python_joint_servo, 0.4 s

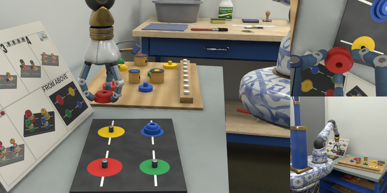R joints -14 49 10 75 -9 58 -64, 590 197 89, -1 0 -100, 1 100 0, 51, tips 0 -32 146, 29 17 146, -29 17 146. Torso joints 578. Base. Camera 318 1038 399, 18 -92 -34, -98 -19 0
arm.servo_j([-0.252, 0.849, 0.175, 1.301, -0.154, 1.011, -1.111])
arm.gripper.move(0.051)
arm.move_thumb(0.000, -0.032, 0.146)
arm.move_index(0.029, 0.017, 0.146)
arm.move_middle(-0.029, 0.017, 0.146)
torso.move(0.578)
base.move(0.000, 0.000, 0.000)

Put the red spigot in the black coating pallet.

arm.servo_j([-0.465, 0.922, 0.181, 1.173, -0.163, 1.066, -0.908])
arm.gripper.move(0.036)
arm.move_thumb(0.000, -0.019, 0.142)
arm.move_index(0.014, 0.008, 0.141)
arm.move_middle(-0.012, 0.008, 0.140)
